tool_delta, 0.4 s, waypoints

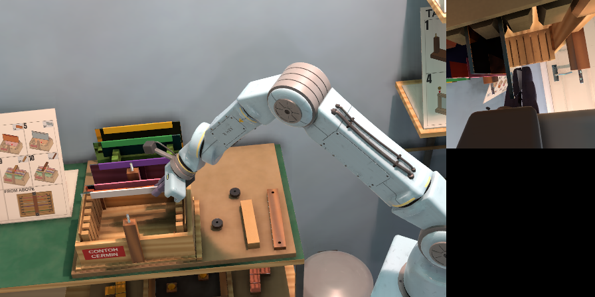R -232 1052 1054, -72 69 -4, 6 0 -100, 2. Base. Camera 1218, -4 66 75, 100 7 0

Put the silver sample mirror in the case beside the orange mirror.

R516500515500500500498 B500500500
